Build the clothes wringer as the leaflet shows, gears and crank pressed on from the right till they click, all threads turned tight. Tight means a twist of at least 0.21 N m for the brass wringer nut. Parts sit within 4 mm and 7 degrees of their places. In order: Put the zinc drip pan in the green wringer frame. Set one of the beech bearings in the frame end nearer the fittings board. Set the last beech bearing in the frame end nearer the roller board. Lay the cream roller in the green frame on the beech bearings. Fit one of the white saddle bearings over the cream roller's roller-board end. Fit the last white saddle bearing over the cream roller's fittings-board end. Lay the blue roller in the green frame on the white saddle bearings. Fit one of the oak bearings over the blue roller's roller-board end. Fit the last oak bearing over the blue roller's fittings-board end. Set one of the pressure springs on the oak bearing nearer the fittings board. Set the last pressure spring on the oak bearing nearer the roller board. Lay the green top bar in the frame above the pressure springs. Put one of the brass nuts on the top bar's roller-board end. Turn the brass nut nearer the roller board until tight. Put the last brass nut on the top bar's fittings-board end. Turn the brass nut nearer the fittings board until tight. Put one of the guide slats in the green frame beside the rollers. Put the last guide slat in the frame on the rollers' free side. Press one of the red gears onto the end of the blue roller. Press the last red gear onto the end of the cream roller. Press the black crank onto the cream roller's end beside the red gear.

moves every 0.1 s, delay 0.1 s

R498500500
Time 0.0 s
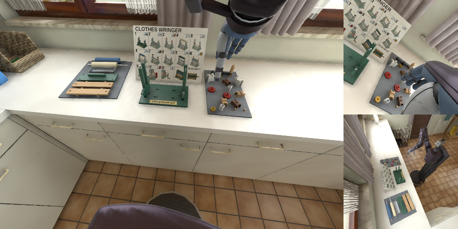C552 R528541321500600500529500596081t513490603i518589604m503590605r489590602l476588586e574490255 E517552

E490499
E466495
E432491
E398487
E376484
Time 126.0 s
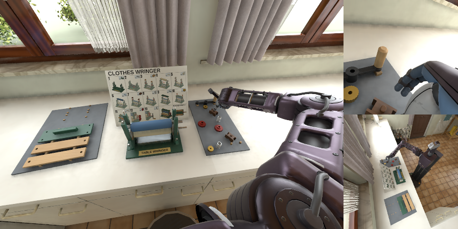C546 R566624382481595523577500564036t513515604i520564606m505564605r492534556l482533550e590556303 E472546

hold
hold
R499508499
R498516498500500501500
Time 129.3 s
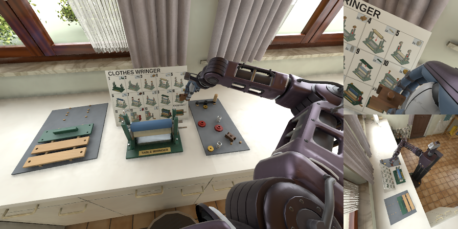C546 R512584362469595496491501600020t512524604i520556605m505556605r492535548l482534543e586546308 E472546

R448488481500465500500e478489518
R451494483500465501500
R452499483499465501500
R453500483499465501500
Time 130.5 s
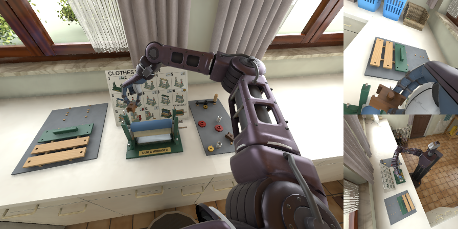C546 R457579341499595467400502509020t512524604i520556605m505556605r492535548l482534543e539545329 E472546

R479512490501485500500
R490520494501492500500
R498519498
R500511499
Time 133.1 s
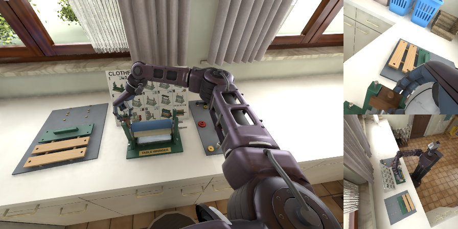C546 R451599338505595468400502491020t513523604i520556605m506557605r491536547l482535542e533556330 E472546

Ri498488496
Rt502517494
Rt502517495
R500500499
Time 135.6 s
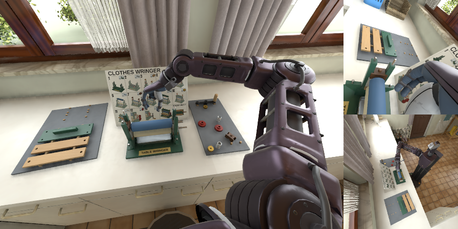C546 R488581338487597482413498549036t512515604i520563606m506563605r492534556l482533550e577544315 E472546

R569503498499534501500
R568508499499535501500
R565513499499535501500
R559519499499535501500
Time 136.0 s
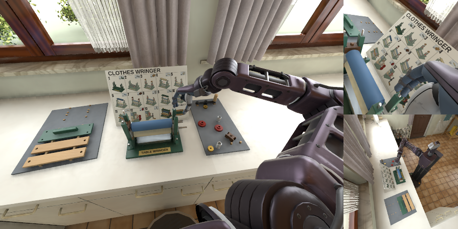C546 R511583338479597488440497580036t512515604i520563606m506563605r492534556l482533550e593550300 E472546

R554524499499536501500
R551527499499536501500e520518454
R550528499499536501500e515515458
R549529499500535501500e510514462
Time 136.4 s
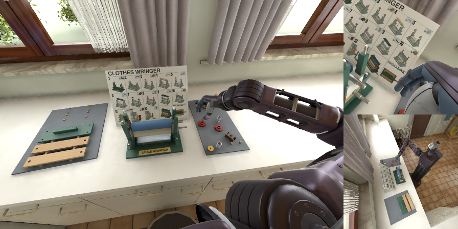C546 R532593338473596499484497599036t512515604i520563606m506563605r492534556l482533550e604558281 E472546

R548530499499535500500e508512467
R548530499499536501500
R548529500499536501500
R548529500500536501500
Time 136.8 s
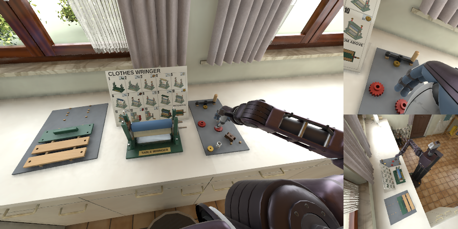C546 R554606338473596512537498593036t512515604i520563606m506563605r492534556l482533550e607564265 E472546

R548529500500536501500e503492490
R544528499500532501500e502488496
R538525500500528501500e501486503
R526523500500520501500e500490507
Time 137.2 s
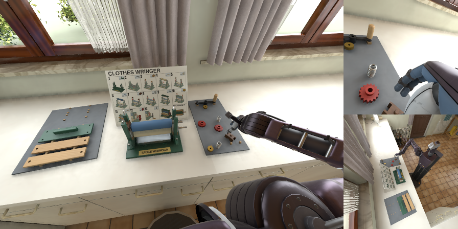C546 R572617338479595523573499569036t512515604i520563606m506563605r492534556l482533550e608561263 E472546

R513524500500512500500e500495509
R504521500
R500511500
hold
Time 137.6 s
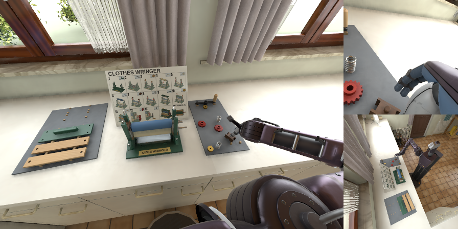C546 R576624338482595525580499561036t512515604i520563606m506563605r492534556l482533550e608560265 E472546

hold
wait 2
R498500501
R498500502
hold
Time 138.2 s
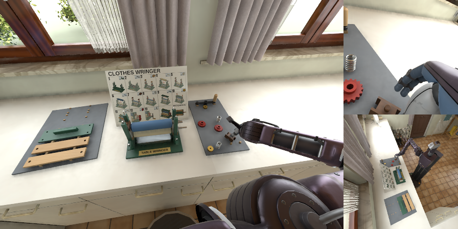C546 R576624338482595525579499561036t512515604i520563606m506563605r492534556l482533550e608560266 E472546

hold
R499500500
hold
R499502500
R499509500499500500500e499496507
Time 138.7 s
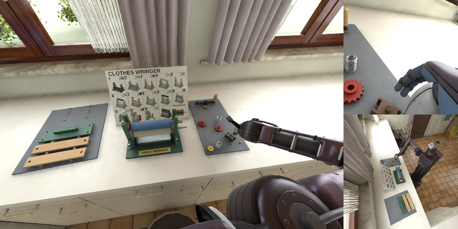C546 R576625339482595525579499561036t512515604i520563606m506563605r492534556l482533550e608560266 E472546

R499518500499501501500e498494513
R498522500e497496515
R499520500t500506500i500493500m500494500e497497514
R499511500t500504500i500496500m500497500e498497509
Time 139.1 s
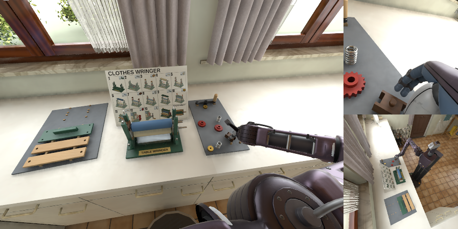C546 R575632339481595524580501560033t512516604i520562606m506562605r492534556l482533550e607558271 E472546

R499504499t501512498i500493498m500494498r500500498l500500499
Rt500504500i500493500m500494500r500499500l500500501
Rt500503500i500495500m500495500r500500501l500500501
Rt500505499i500498499m500498499r500500501
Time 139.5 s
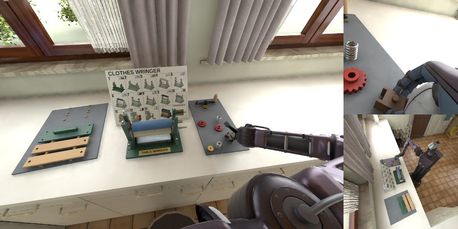C546 R576633339481595524580501560023t513520605i520555606m506556606r492533555l482533550e606557273 E472546

R499500500t502519494i499495497m499495497r500500498l500500498
Rt503529489i498490496m499490495
Ri498488496m499489495r500500497
Ri498485496m500487495r500500497l501500498
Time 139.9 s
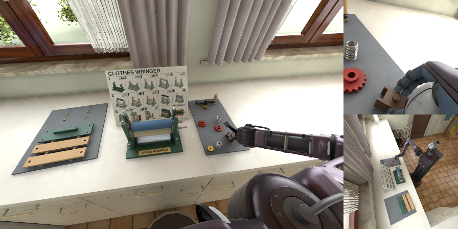C546 R576633339481595524580501560020t513524604i519557605m505557605r492533553l482533548e606557272 E472546

hold
Rr500500498l501500498
Rt503526489i499485495m499487495r500500498l500500498
hold
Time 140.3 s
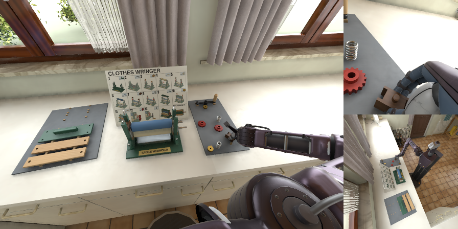C546 R576633339481595524580501560020t513524604i519556605m506556605r492533551l483533546e606557273 E472546

R498492500r500500498l500500498
R498477500
R493465500500495500500
R484461500500487500500
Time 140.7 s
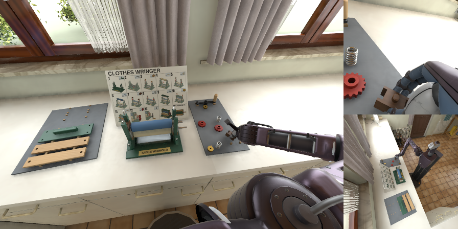C546 R575626339481595524579501561020t513524604i520556605m506557605r492533549l482533544e607556269 E472546

R473462502500478500500r500501499l500501499
R465465503500472500500
R460467504500467500500
R458469504500466500500e501497501
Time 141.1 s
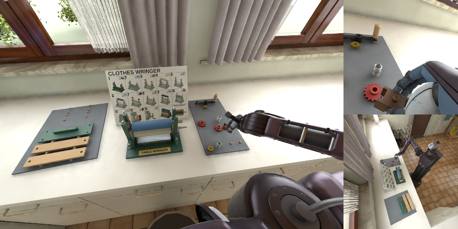C546 R563612339474595515553501585020t513524604i520556605m506557605r492534548l482534543e608553266 E472546

R458468504500465500500r499501499l500501499
R457467504500465501500
R457468504500465501500
R457468504500465501500
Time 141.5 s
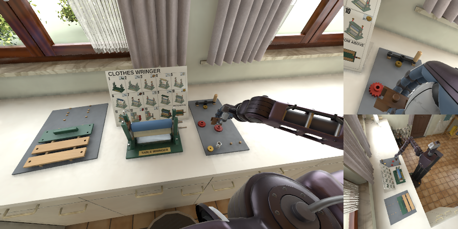C546 R546599340469595501509501600020t513524604i520556605m506557605r491535547l482535543e607552270 E472546

R457469503500465500500
R457469503500466500500
R458470503500465500500
R460473503500466501500
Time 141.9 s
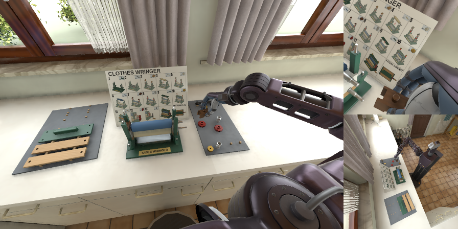C546 R530587341472595487463502593020t513524604i520556605m506557605r491535547l482535543e603552283 E472546

R463478503500465501500
R466484502500465500500
R470490502500465500500
R473495502500465500500
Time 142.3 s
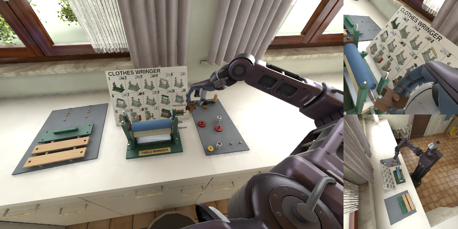C546 R518581342480595475425502567020t513524604i520556605m506557605r491535547l482535543e595552297 E472546

R475498501500465501500
R477499501500465501500
R477500501500466500500
R477501500500467500500
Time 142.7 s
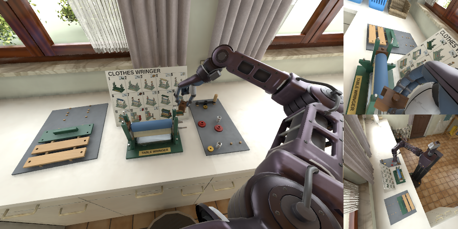C546 R509580343493595468403501525020t513524604i520556605m506557605r491535547l482535543e584553310 E472546

R479503500500470500500
R483506500500475500500
R489512499501482500500
R494519498501491500500
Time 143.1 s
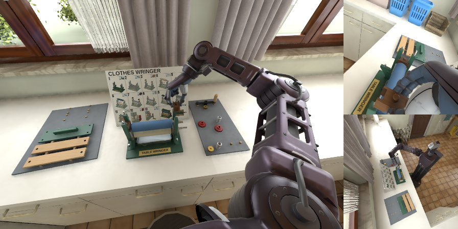C546 R503582343504595468400501491020t513524604i520556605m506557605r491535547l482535543e573553318 E472546

R499520498
R500512499
hold
hold
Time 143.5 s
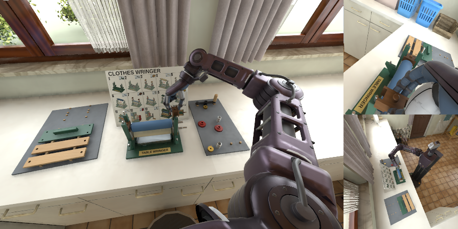C546 R503588343504595468401501488020t513524604i520556605m506557605r491535547l482535543e572555319 E472546

hold
hold
hold
R501499498
hold
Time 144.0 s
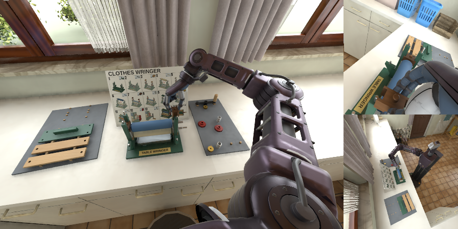C546 R503588343505595468401501488020t513524604i520556605m506557605r491535547l482535543e572555319 E472546

hold
R499499498
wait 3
R500500499499501501500
R500501499
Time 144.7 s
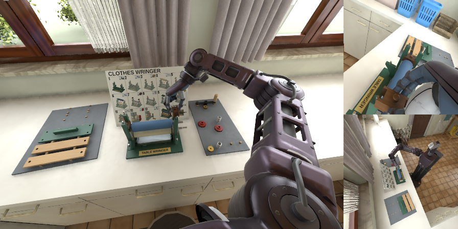C546 R503588343504595468401501488020t513524604i520556605m506557605r491535547l482535543e573555319 E472546

R500504499e503496499
R499505499
R499505499
R499505499
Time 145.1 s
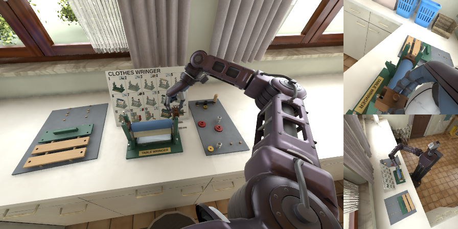C546 R503589343503594467401500489020t513524604i520556605m506557605r491535547l482535543e573554318 E472546

R500506499
R500505499
hold
hold
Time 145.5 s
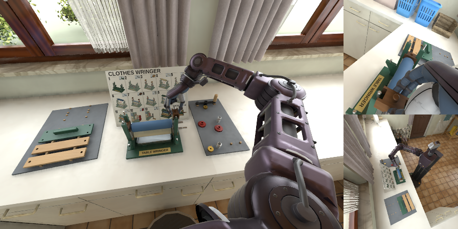C546 R503591343503594467401500489020t513524604i520556605m506557605r491535547l482535543e573555318 E472546

hold
R499503501t503524491m499488496r500501500
R498508504t503522492i498487495m499489496
R498514504t502520493i498488496m499490496
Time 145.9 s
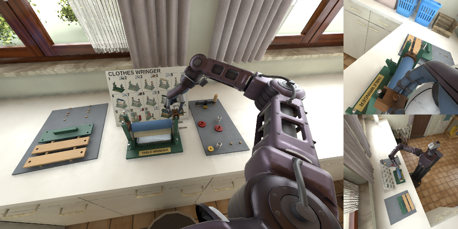C546 R503593343503594467401500489020t514524604i520556605m505556605r491536547l482535543e573555319 E472546

R499518504t501519494m500491497
R499522504t500518494i498489497
R499522504t500517494m500492497
R499516503t499517495i498490497
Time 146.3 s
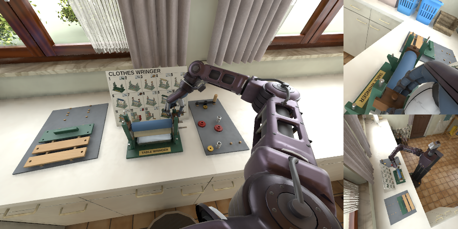C546 R503600344503594467401500489021t515523604i520556605m506557605r491536547l482535542e572558319 E472546

hold
hold
Rt498516495i499490497m499493497
hold
R499500501500500500500m499493498
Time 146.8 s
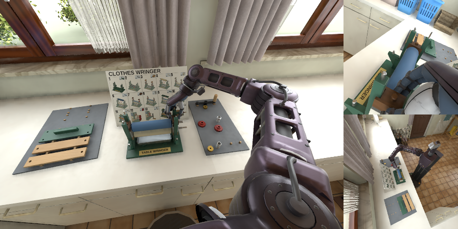C546 R503602344503594467401500489021t515523604i519556605m506556605r491536547l482535542e572559319 E472546

Ri499491497
hold
hold
Rt498510498i500494499m499496499
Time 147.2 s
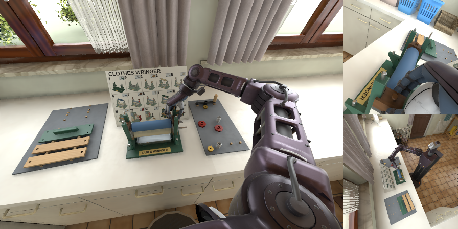C546 R503602344503594467401499488021t515523604i519556605m506557605r491536547l482535542e572559319 E472546

Rt500502500i500499500m500499500
Rt500498500i500502500m500502500
Rt500496500i499504500m500504500
Rt500496500i499504500m500505500
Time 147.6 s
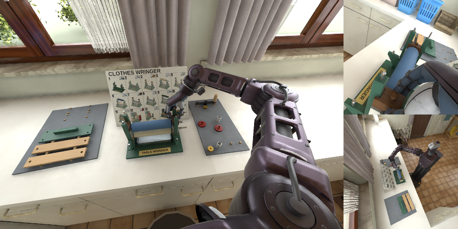C546 R503602344503594467401499489025t515521605i520558605m506558605r491536547l482535542e572559319 E472546

Ri500504500
Ri500504500
Rm500502500
R498496499501500500500i500504500
